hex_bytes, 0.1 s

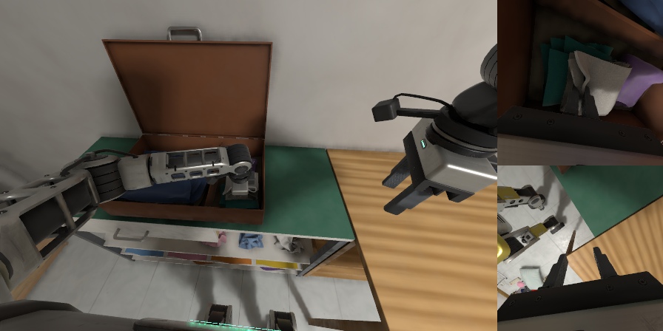R 256 253 160, 0 100 0, 44 0 90, 49. L -27 505 338, -1 98 21, -2 -21 98, 7. Base. Head 5 48. Camera 568, 0 74 67, 100 0 0

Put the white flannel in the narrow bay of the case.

8008008008008008008E37FD7FD8047F77FF802D3E800800800800800
